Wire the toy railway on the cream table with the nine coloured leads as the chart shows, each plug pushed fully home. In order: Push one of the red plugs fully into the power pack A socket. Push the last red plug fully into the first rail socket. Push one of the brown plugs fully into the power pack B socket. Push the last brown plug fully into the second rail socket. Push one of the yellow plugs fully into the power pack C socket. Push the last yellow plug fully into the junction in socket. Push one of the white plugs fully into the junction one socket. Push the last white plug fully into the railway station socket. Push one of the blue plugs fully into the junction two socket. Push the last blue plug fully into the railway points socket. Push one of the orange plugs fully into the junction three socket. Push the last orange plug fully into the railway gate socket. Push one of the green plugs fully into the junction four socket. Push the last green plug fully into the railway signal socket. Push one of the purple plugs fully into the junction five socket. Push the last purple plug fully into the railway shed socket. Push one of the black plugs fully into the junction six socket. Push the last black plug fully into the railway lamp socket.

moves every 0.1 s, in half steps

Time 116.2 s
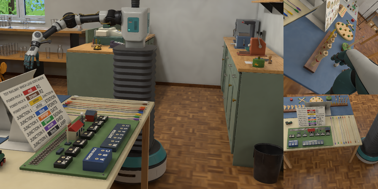C516 R310620845500600500483500401096t515488623i521606624m504606625r487607622l472604602e362541922

R507494503
Rm500498500
Ri498500500m500481499r500489501l500498501
Ri496500500m500456485r500458494l502476507
Ri495500500m502445462r502437467l506446496
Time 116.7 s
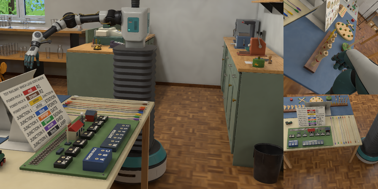C516 R310620845500600500483500401092t515488623i519605624m504583622r487589622l472597606e362541922

Rm502460456r503450448l507439468
Ri498500500l505462455
Rl501489465
Rm500499494l500500486
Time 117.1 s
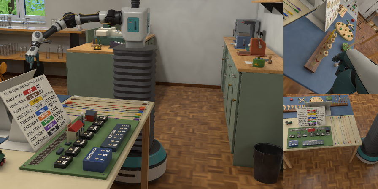C516 R310620845500600500483500401072t515488623i515605624m506543579r490539571l478538564e362541922

Rm500500495r500501495l501500495
R506492502l501501497
R506490496497500503500r500500498l501500498
R508482484490498505500r500500499l500501499
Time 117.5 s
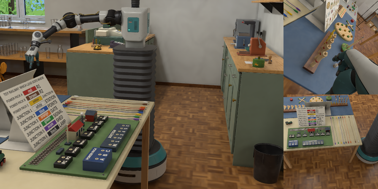C516 R310620845500600499483499401072t515488623i515605624m506544574r490540567l479538560e362541922

R510476469484496507500
R510466457479496509500
R513458445474496511500
R513446434467498513500e503518508
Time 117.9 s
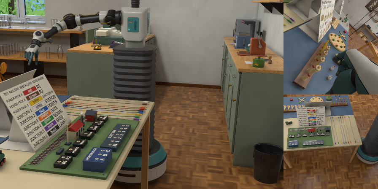C516 R310614835494599485486485402072t515488623i515606624m506543574r490540566l479539560e362544923

R512438430464500516500e504522506
R511426427461502517500e504526506
R512416425460504519500e505532504
R514410426460508519500e506538502
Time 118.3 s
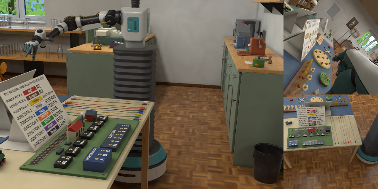C516 R311598817481589458489456411072t515488623i515606624m506543574r490540566l479539560e363547924

R517404429461510517500e507542498
R519402434466514517500e509544493
R523402440471514514500
R529406447476516508500
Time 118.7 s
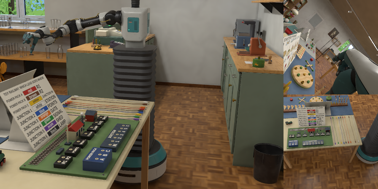C516 R314578803468575442487436424072t515488623i515606624m506543574r490540566l479539560e364554922

R531414454481516504500
R535426460491514496500
R538448468498512489500
R537472476505510481500
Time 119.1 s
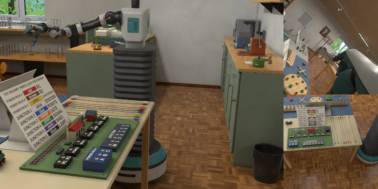C516 R320566796465573441478432430072t515488623i515606624m506543574r490540566l479539560e366563916

R537494482513506473500
R542512486517502466500
R551524490521498461500
R559530493525492458500
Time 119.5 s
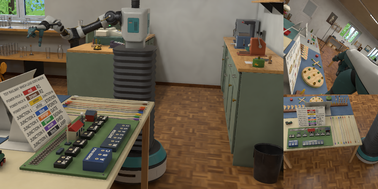C516 R330570792486586452461450422072t515488623i515606624m506543574r490540566l479539560e369570907

R566530495525488458500
R572528498524484460500
R575524499525482463500
R577516502524478466500
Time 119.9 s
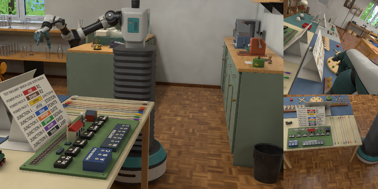C516 R346576792516593468461476411072t515488623i515606624m506543574r490540566l479539560e371572900

R576510504520476469500
R571504506519476473500
R565498508517478479500
R559494508514478482500
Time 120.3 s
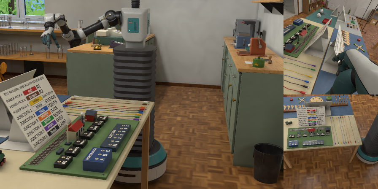C516 R361578794536592484473494404072t515488623i515606624m506543574r490540566l479539560e373573893

R548492508509482487500
R536492507508486490500
R525494507505490493500
R515494506502494494500
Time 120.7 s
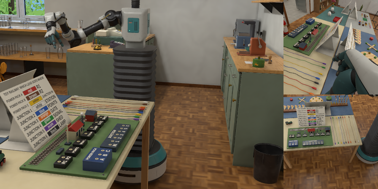C516 R367577795544590492482500402072t515488623i515606624m506543574r490540566l479539560e374573890

R507496503
hold
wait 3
R504496501
R506494502
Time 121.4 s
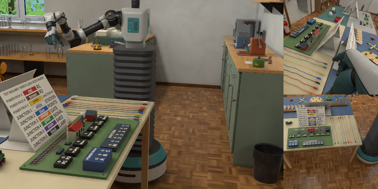C516 R368577796544589492483500402072t515488623i515606624m506543574r490540566l479539560e374573890

hold
R505494504
hold
hold
